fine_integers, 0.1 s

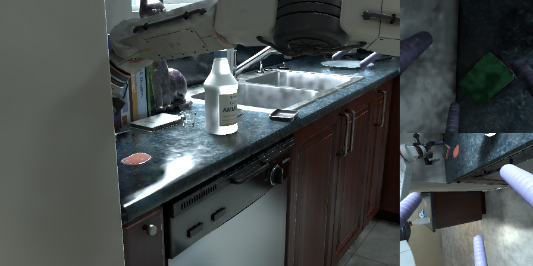R 497 -49 230, 51 70 -50, 58 -71 -41, 116. L 885 512 79, 48 38 -79, 23 -92 -31, 116. Camera 114 1074 349, 58 -77 -28, -80 -60 -2
49717,-4936,22971,-22082,-5098,-9903,11600,88453,51242,7878,-26622,-2005,-7562,11600

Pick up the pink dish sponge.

49786,-4921,22948,-22076,-5101,-9911,11600,89067,51671,5614,-26599,-1986,-7592,11600
